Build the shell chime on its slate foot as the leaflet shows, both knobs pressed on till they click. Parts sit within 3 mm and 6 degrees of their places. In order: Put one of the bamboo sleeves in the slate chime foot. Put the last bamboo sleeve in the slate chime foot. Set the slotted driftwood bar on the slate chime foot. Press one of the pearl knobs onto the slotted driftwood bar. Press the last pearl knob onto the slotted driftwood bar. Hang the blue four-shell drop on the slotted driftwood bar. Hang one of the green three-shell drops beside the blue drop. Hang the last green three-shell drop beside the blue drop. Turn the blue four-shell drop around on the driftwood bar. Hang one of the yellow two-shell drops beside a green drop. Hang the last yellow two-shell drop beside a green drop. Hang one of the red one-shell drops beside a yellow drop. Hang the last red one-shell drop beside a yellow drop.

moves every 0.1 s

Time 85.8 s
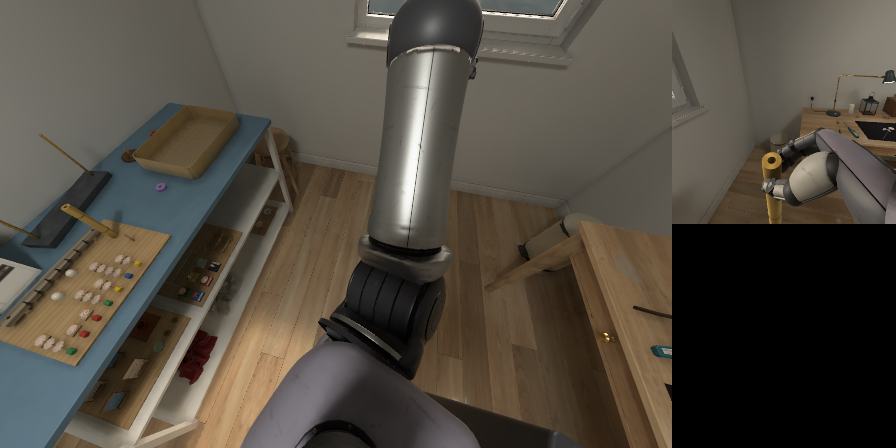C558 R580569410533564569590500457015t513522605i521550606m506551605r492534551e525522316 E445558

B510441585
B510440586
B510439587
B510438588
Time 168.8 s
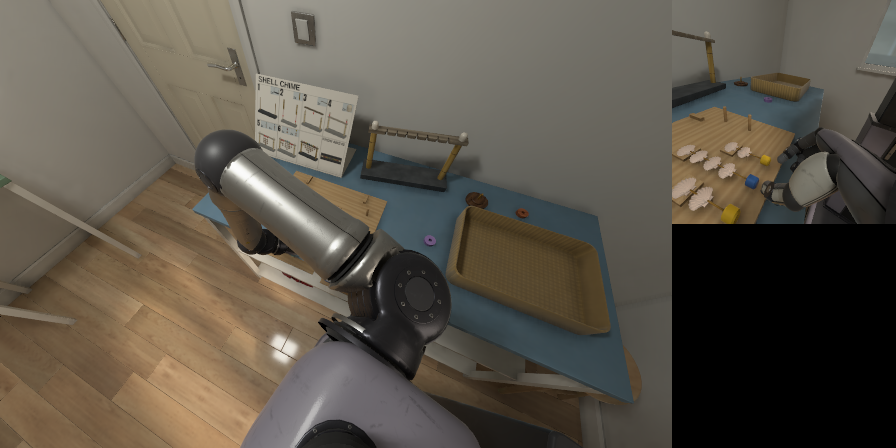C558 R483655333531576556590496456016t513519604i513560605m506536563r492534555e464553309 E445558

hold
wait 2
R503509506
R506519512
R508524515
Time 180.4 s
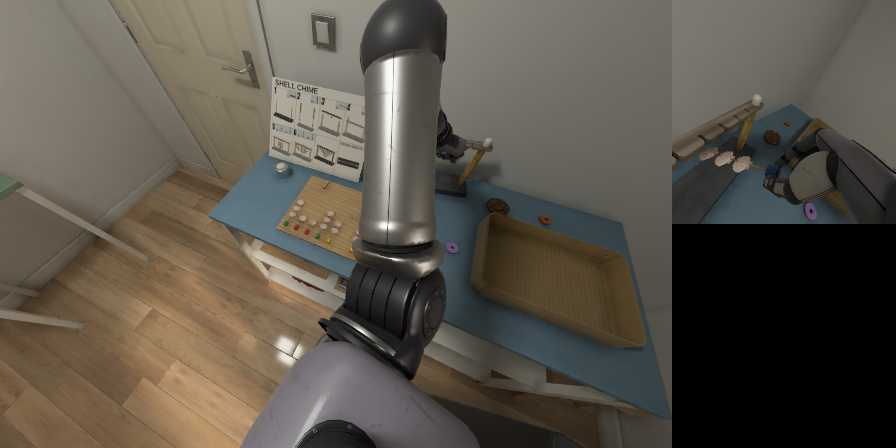C558 R581612380514592537596496474005t514525604i513550606m506537557r492535551e519525322 E445558

R506514531e516525518
R506512529e515524516
R506508527e514522513
R505503522
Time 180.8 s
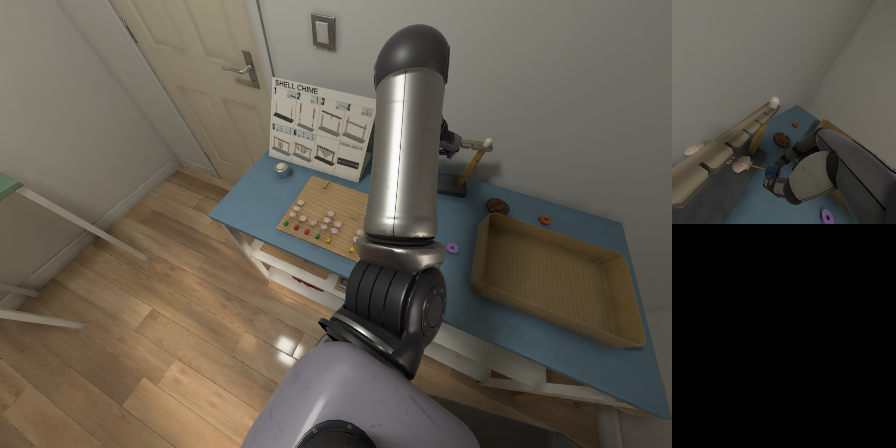C558 R583616391514592536596496474005t514525604i513550606m506537557r492535551e524533327 E445558

R504497518
R503494515
R502493515
R503494514500500499500
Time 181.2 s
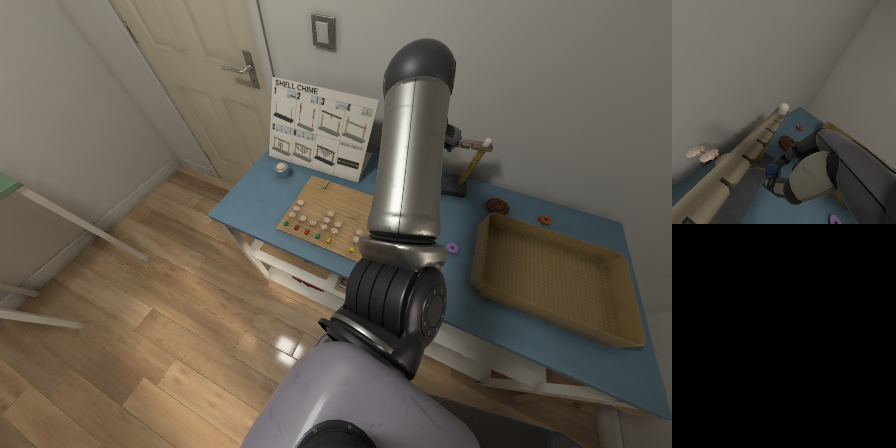C558 R585615397514592537596496474005t514525604i513550606m506537557r492535551e528536329 E445558

R503494514
R503496514
R502497513
R502498512
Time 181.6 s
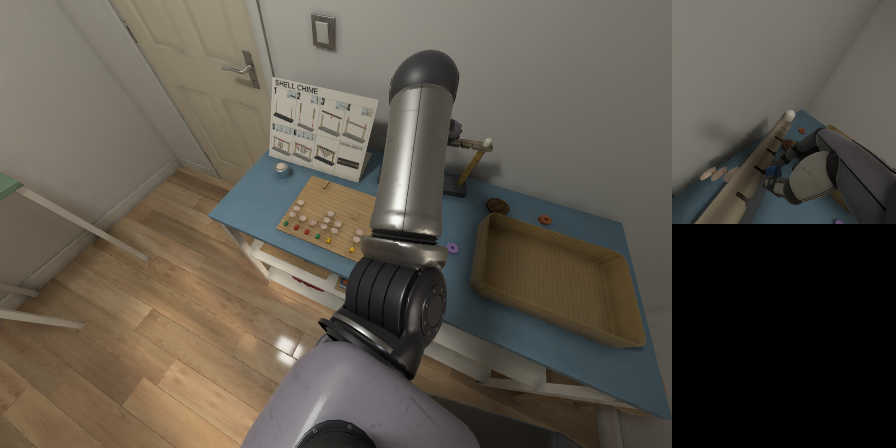C558 R586614402515592536596495474005t513526604i513550606m506537557r492535551e530540330 E445558

R502498512
R502499511500500499500t501505499i500495499
R502499510
R502501507
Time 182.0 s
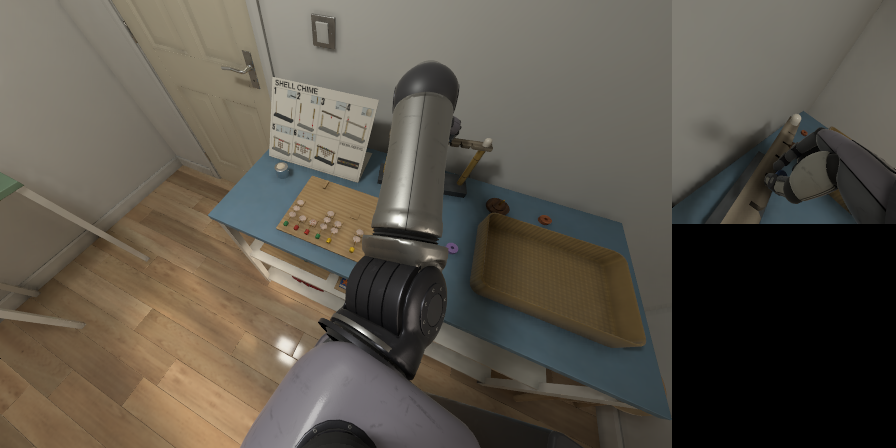C558 R587614406515592536596494474000t514529604i514546605m506537557r492535551e532544331 E445558

R501501505t499502499i500498499
R500502502t498500501i500499501m500500505r500499505
Rt498501501i500498501
hold
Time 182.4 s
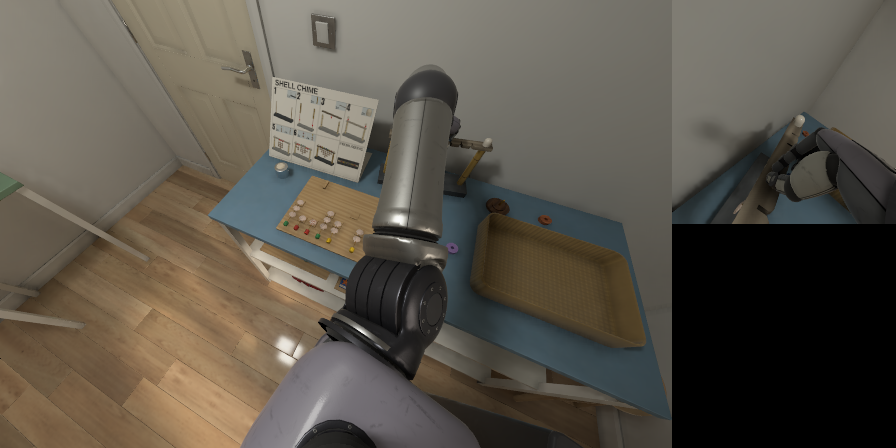C558 R587615407516592536596494474000t513530604i514545606m506536561r492534554e533546332 E445558

Rt500504500i501497499
Rt500505500
R500499499t500505500i500499500
Rt500502500
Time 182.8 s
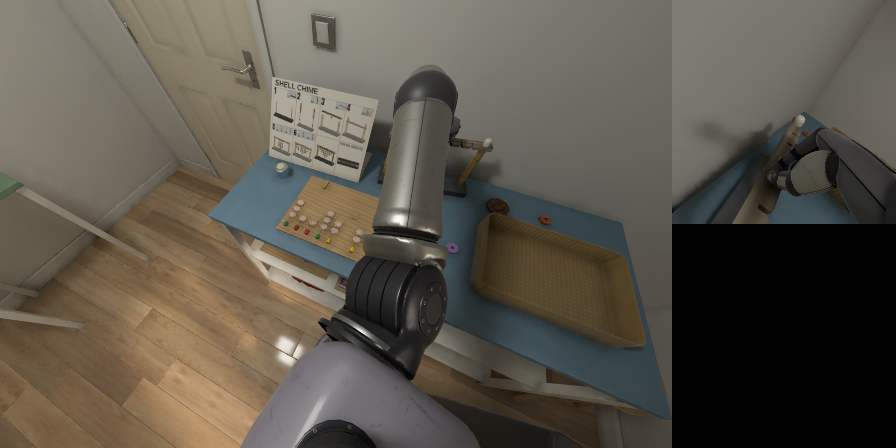C558 R587615407515592536596494474000t513533605i514544605m506537562r492534556e533546332 E445558

Rt500504498i500495498m500500499r500500499
R499499499t500505498i501493498m500500498r500500497
Rm500500497
Rt501505499
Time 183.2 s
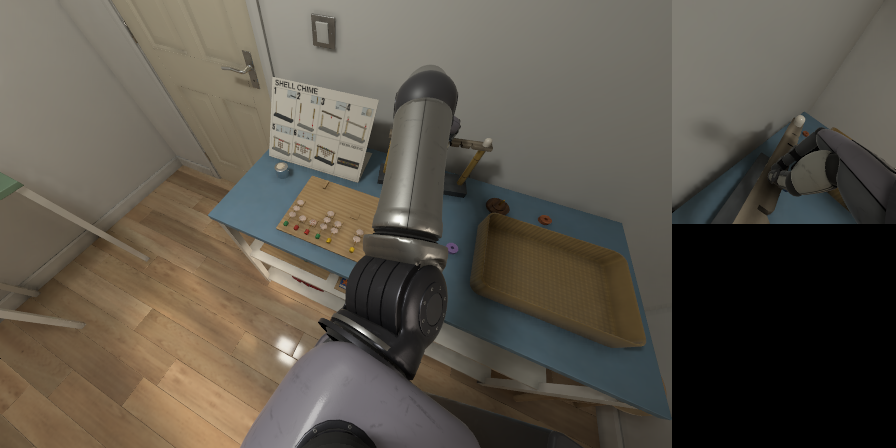C558 R587615407515592536596494474000t512534604i514543605m506537560r492534553e533546332 E445558

Rm500500498r500500498
Rm500500498
hold
Ri501496498r500501499
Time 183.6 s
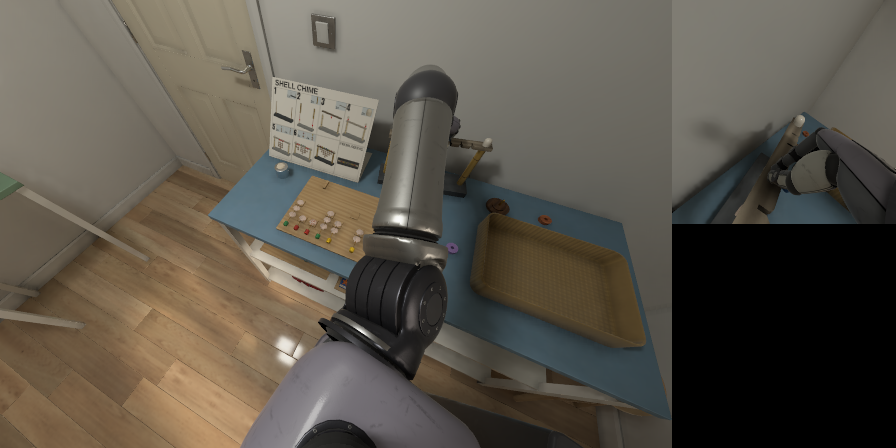C558 R587615407515592536596494474000t512534605i514542605m506537558r492534551e533546332 E445558

Rt501505498
Rt501504498i501497499
Rt500503499i500501500m500500501r500499501
Ri500501500m500500503r500499503
